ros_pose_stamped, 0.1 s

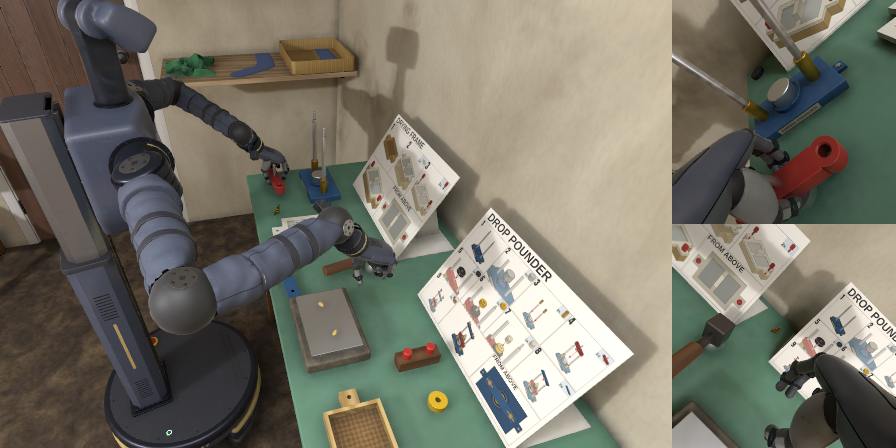R 471 -440 152, 1 0 -100, 100 0 1, 40, tips 15 20 125, 24 75 126, 6 74 125, -10 40 66, -21 39 60. L 482 235 34, 0 9 -100, -100 8 0, 26, tips 15 -26 124, 24 -67 125, 7 -67 125, -10 -40 59, -21 -40 54. Base. Camera 72 -1012 837, 37 70 -61, 89 -45 2
right_pose: {position: {x: 0.4713, y: -0.4403, z: 0.1521}, orientation: {x: 0.707, y: 0.708, z: 0.001, w: 0.002}}
right_gripper: {position: 0.0397}
right_thumb: {thumb_x: 0.0151, thumb_y: 0.0197, thumb_z: 0.1245}
right_index: {index_x: 0.0240, index_y: 0.0747, index_z: 0.1256}
right_middle: {middle_x: 0.0064, middle_y: 0.0741, middle_z: 0.1250}
right_ring: {ring_x: -0.0095, ring_y: 0.0398, ring_z: 0.0657}
right_little: {little_x: -0.0213, little_y: 0.0389, little_z: 0.0597}
left_pose: {position: {x: 0.4817, y: 0.2350, z: 0.0336}, orientation: {x: -0.678, y: 0.734, z: 0.031, w: 0.031}}
left_gripper: {position: 0.0258}
left_thumb: {thumb_x: 0.0154, thumb_y: -0.0259, thumb_z: 0.1239}
left_index: {index_x: 0.0241, index_y: -0.0666, index_z: 0.1252}
left_middle: {middle_x: 0.0072, middle_y: -0.0669, middle_z: 0.1245}
left_ring: {ring_x: -0.0096, ring_y: -0.0402, ring_z: 0.0594}
left_little: {little_x: -0.0213, little_y: -0.0400, little_z: 0.0543}
base: {forward: 0.0000, left: 0.0000, turn_left: 0.000}

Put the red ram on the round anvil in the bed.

right_pose: {position: {x: 0.4714, y: -0.4403, z: 0.1521}, orientation: {x: 0.707, y: 0.708, z: 0.001, w: 0.002}}
right_gripper: {position: 0.0402}
right_thumb: {thumb_x: 0.0152, thumb_y: 0.0198, thumb_z: 0.1244}
right_middle: {middle_x: 0.0064, middle_y: 0.0744, middle_z: 0.1258}
right_ring: {ring_x: -0.0096, ring_y: 0.0398, ring_z: 0.0658}
right_little: {little_x: -0.0207, little_y: 0.0390, little_z: 0.0593}
left_pose: {position: {x: 0.4818, y: 0.2350, z: 0.0375}, orientation: {x: -0.677, y: 0.734, z: 0.032, w: 0.031}}
left_gripper: {position: 0.0109}
left_thumb: {thumb_x: 0.0191, thumb_y: -0.0595, thumb_z: 0.1107}
left_index: {index_x: 0.0214, index_y: -0.0479, index_z: 0.1191}
left_middle: {middle_x: 0.0059, middle_y: -0.0503, middle_z: 0.1177}
left_ring: {ring_x: -0.0097, ring_y: -0.0403, ring_z: 0.0582}
left_little: {little_x: -0.0214, little_y: -0.0410, little_z: 0.0523}
